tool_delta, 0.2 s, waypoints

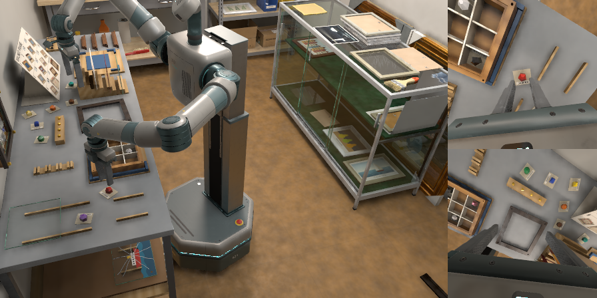R -668 936 1663, 0 100 0, -61 0 79, 128. L -446 1117 1181, 0 100 0, 79 0 -62, 38. Base. Camera 1190, 1 63 78, 100 -2 0

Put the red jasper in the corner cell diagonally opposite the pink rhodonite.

R500500500500500500500 L501500520 B500500500
